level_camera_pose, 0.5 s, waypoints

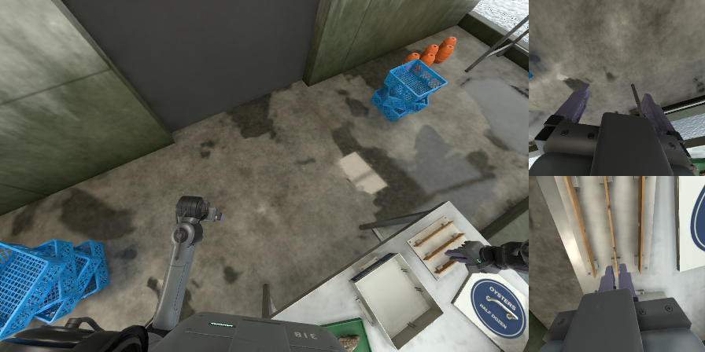R 750 770 -36, -1 100 0, 54 0 -84, 12. L -230 760 112, 0 100 0, 100 0 -10, 94. Base. Camera 869, 0 93 37, 100 0 0
R688693241499600500554500416012 L442690278500600500600500490094 B500500500

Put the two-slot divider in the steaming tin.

R690695243500600500547500412040
